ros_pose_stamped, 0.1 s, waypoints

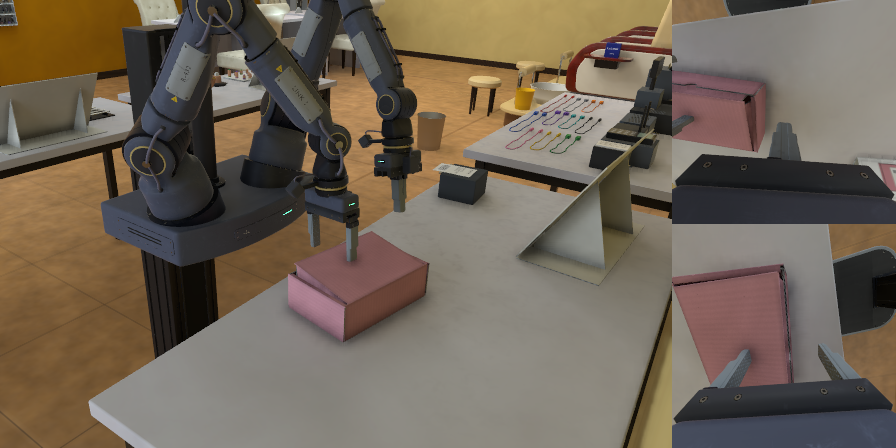R 386 -44 880, 8 -2 -100, -98 18 -9, 96. L 433 142 922, 19 -13 -97, 17 98 -10, 0. Base. Camera 969 -885 1409, -51 75 -42, 82 58 3
right_pose: {position: {x: 0.3860, y: -0.0439, z: 0.8798}, orientation: {x: -0.638, y: 0.768, z: -0.034, w: 0.026}}
right_gripper: {position: 0.0964}
left_pose: {position: {x: 0.4332, y: 0.1424, z: 0.9216}, orientation: {x: 0.081, y: 0.990, z: -0.056, w: 0.099}}
left_gripper: {position: 0.0000}
base: {forward: 0.0000, left: 0.0000, turn_left: 0.000}

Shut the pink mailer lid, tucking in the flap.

right_pose: {position: {x: 0.3851, y: -0.0435, z: 0.8694}, orientation: {x: -0.639, y: 0.769, z: -0.003, w: 0.003}}
right_gripper: {position: 0.0962}
left_pose: {position: {x: 0.4336, y: 0.1442, z: 0.9218}, orientation: {x: 0.081, y: 0.990, z: -0.055, w: 0.098}}
base: {forward: -0.0002, left: -0.0002, turn_left: 0.000}
